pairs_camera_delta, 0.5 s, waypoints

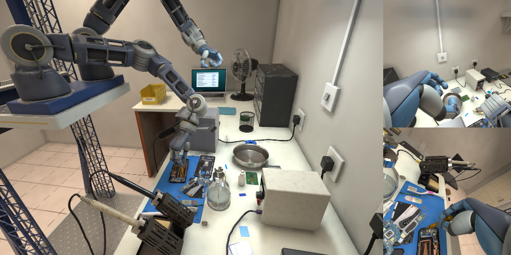R -38 127 681, 3 93 37, -70 28 -66, 0, tips 14 35 103, 20 46 105, 3 48 105, -9 32 49. L 79 -244 758, -10 95 -30, -98 -4 21, 14, tips 14 -21 91, 14 -58 92, 5 -36 62, -9 -34 55. Camera 516, -6 -89 -45

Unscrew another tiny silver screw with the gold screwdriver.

R: position x=-2 y=+2 z=+0 rotation rx=-3.4 ry=-48.0 rz=-24.4 thumb thumb_x=-2 thumb_y=+12 thumb_z=-5 index index_x=-2 index_y=-8 index_z=-3 middle middle_x=+1 middle_y=-10 middle_z=-5 ring ring_x=+0 ring_y=+0 ring_z=+0 | L: position x=+0 y=+0 z=+0 rotation rx=+0.1 ry=+0.0 rz=+0.0 grip=+1 thumb thumb_x=+0 thumb_y=+0 thumb_z=+0 index index_x=+1 index_y=+0 index_z=+0 middle middle_x=+0 middle_y=+0 middle_z=+0 ring ring_x=+0 ring_y=+0 ring_z=-1
